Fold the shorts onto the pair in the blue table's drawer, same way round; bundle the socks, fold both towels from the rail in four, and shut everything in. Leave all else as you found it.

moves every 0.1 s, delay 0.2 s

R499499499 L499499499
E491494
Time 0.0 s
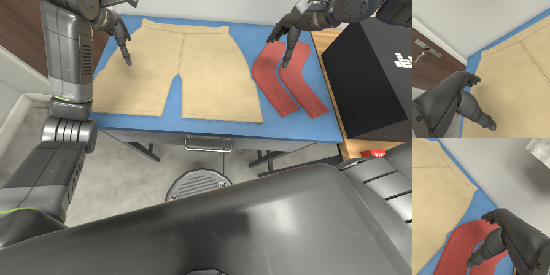C570 R565582358500600500476500597096t515488623i521606624m504606625r487607622l472604602e627520279 L439587361500600500524500403096t515512623i521394624m504394625r487393622l472396602e418588282 E486561

E467479
E433459
E399438
E376424
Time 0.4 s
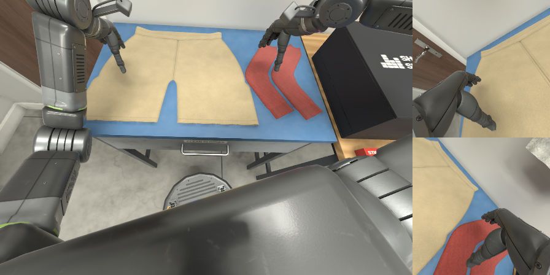C567 R556583362500600500469500595096t515488623i521606624m504606625r487607622l472604602e623521287 L430588355500600500531500405096t515512623i521394624m504394625r487393622l472396602e415589276 E482559

E367418
E375423
E397437
E432458
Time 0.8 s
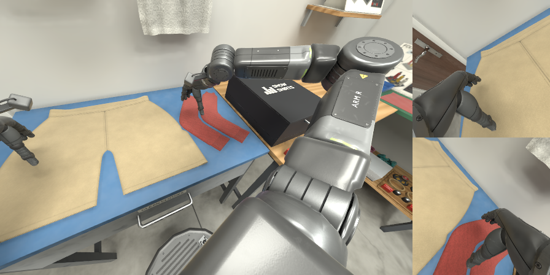C546 R488589367500600500427500568096t515488623i521606624m504606625r487607622l472604602e582526335 L381593300500600500573500432096t515512623i521394624m504394625r487393622l472396602e407595223 E452541

hold
R501498499
hold
hold
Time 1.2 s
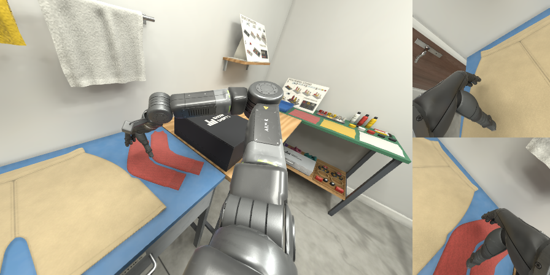C534 R449593355500600500410500543096t515488623i521606624m504606625r487607622l472604602e549530352 L366598260500600500590500456096t515512623i521394624m504394625r487393622l472396602e413599193 E436530

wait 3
E507500
E523500
E547500
E574500
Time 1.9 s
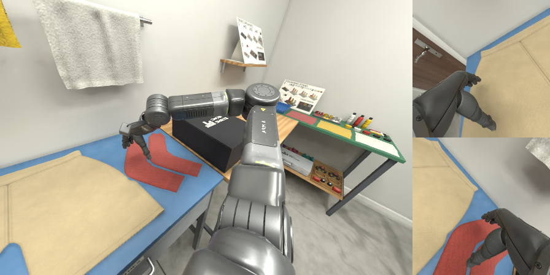C533 R449593355500600500410500543096t515488623i521606624m504606625r487607622l472604602e548531352 L366598259500600500590500457096t515512623i521394624m504394625r487393622l472396602e414599193 E435530

E600500
E624500
E644500
E660500
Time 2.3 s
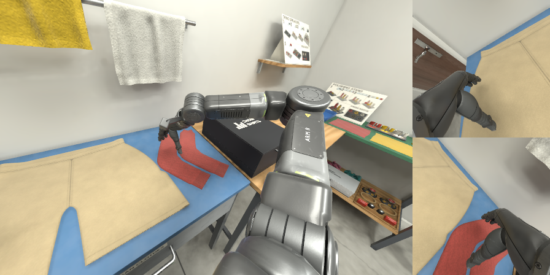C535 R484592365500600500425500566096t515488623i521606624m504606625r487607622l472604602e579530336 L379597294500600500575500434096t515512623i521394624m504394625r487393622l472396602e407598218 E451530

E671500
E676500
E676500
E672500
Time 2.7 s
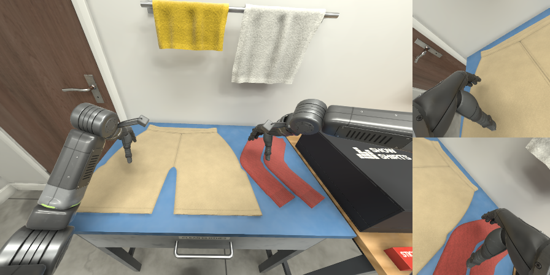C538 R559591354500600500471500596096t515488623i521606624m504606625r487607622l472604602e625529278 L433596350500600500529500404096t515512623i521394624m504394625r487393622l472396602e416598271 E483530

E662500
E647500
E628500
E605500
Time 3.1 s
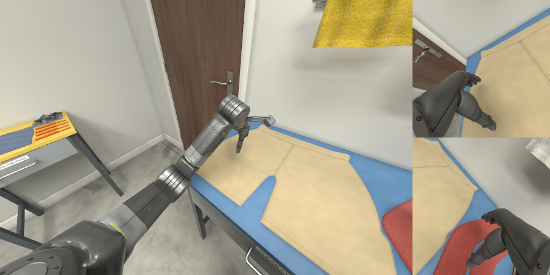C537 R633592271500600500552500586096t515488623i521606624m504606625r487607622l472604602e621530172 L546597362500600500448500414096t515512623i521394624m504394625r487393622l472396602e476598321 E531530

E579500
E550500
hold
hold
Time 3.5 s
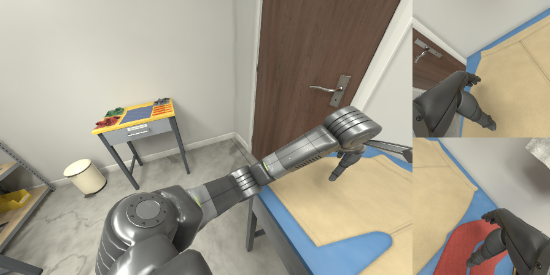C534 R637593203500600500586500551096t515488623i521606624m504606625r487607622l472604602e580531122 L604598325500600500414500449096t515512623i521394624m504394625r487393622l472396602e523600323 E560530

hold
hold
hold
hold
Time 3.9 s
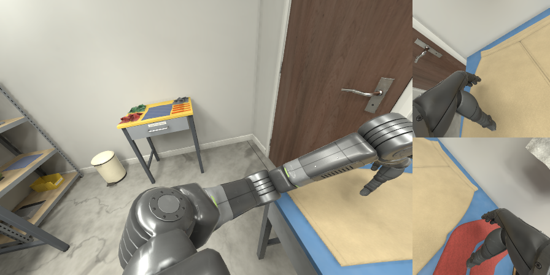C533 R635594191500600500590500543096t515488623i521606624m504606625r487607622l472604602e570532115 L612599315500600500410500457096t515512623i521394624m504394625r487393622l472396602e531600320 E565530

hold
E492499
E471496
E440492
E407488
E379484
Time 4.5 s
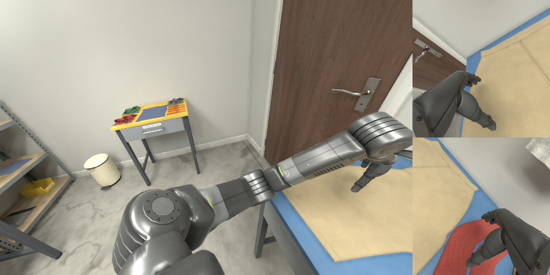C533 R637594200500600500587500548096t515488623i521606624m504606625r487607622l472604602e577532120 L606599322500600500413500452096t515512623i521394624m504394625r487393622l472396602e525600322 E561529

E360481
E350479
E351479
E363481
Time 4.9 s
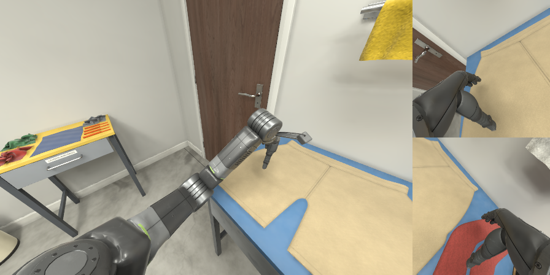C533 R634594269500600500552500585096t515488623i521606624m504606625r487607622l472604602e621532170 L547599361500600500448500415096t515512623i521394624m504394625r487393622l472396602e476600321 E532525

E385484
E416489
E451493
hold
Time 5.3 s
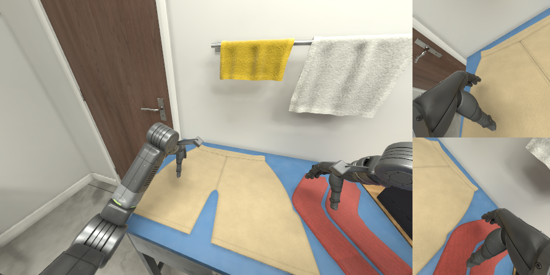C530 R591595333500600500498500600096t515488623i521606624m504606625r487607622l472604602e633533242 L469600363500600500502500400096t515512623i521394624m504394625r487393622l472396602e431601291 E499521

hold
hold
hold
hold
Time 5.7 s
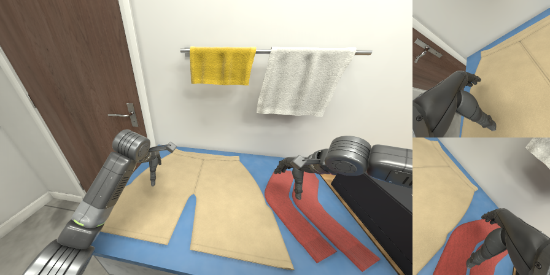C528 R578595342500600500486500599096t515488623i521606624m504606625r487607622l472604602e631533258 L453600358500600500514500401096t515512623i521394624m504394625r487393622l472396602e424601282 E492520

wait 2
B494499498
B485499494
B476498490
B467497486
B458496483
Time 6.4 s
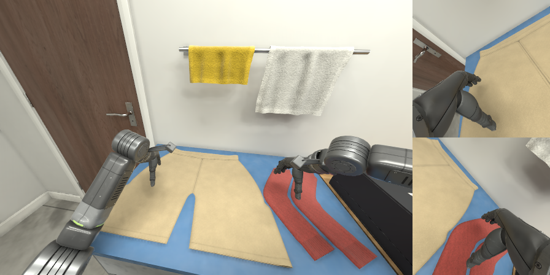C529 R578595342500600499486501599096t515488623i521606624m504606625r487607622l472604602e631533256 L453600357500600499514499401096t515512623i521394624m504394625r487393622l472396602e424601281 E492520

B450496480
B444496478
L499499499 B438496476
B435495474
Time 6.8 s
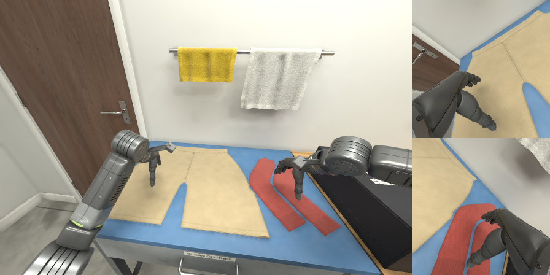C529 R578595342500600500486500599096t515488623i521606624m504606625r487607622l472604602e631533256 L453600357500600500514500401096t515512623i521394624m504394625r487393622l472396602e424601281 E492520

B433495473
B432495473
B431495473
B433495473
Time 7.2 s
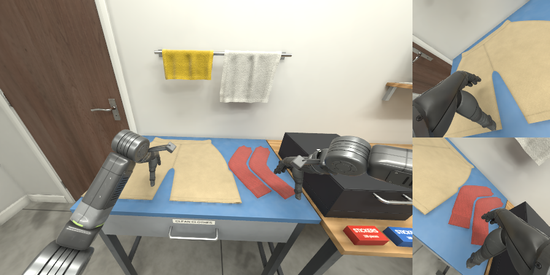C528 R578595342500600500486500599096t515488623i521606624m504606625r487607622l472604602e631533258 L453600358500600500514500401096t515512623i521394624m504394625r487393622l472396602e424601282 E492520

B436496474
B440496476
B447496479
B453496481
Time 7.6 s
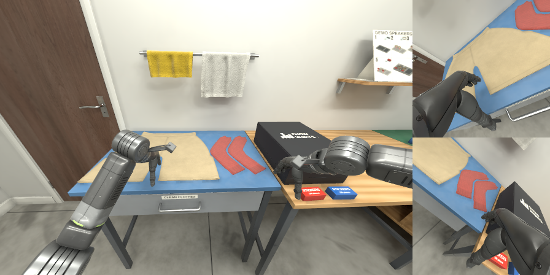C528 R578595342500600500486500599096t515488623i521606624m504606625r487607622l472604602e630533258 L453600358500600500514500401096t515512623i521394624m504394625r487393622l472396602e423601282 E492520

B462497484
B470497488
B479498491
B488499495
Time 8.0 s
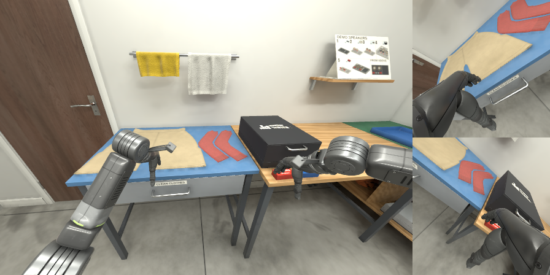C528 R578595343500600500486500599096t515488623i521606624m504606625r487607622l472604602e630533259 L453600358500600500514500401096t515512623i521394624m504394625r487393622l472396602e423601283 E492520

hold
hold
hold
hold
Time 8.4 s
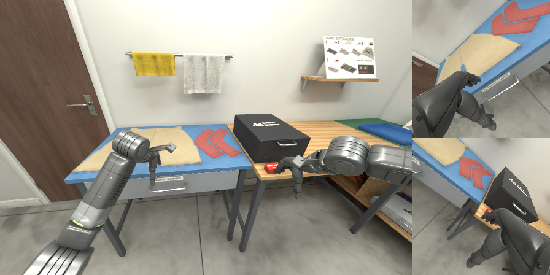C528 R578595343500600500486500599096t515488623i521606624m504606625r487607622l472604602e630533259 L453600358500600500514500401096t515512623i521394624m504394625r487393622l472396602e423601283 E492520

hold
hold
hold
hold
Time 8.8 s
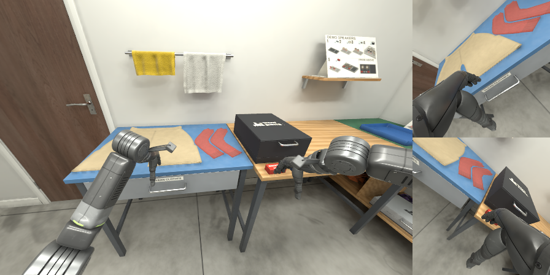C528 R578595342500600500486500599096t515488623i521606624m504606625r487607622l472604602e631533258 L453600358500600500514500401096t515512623i521394624m504394625r487393622l472396602e424601282 E492520

E501502
E514515
E536536
E552552
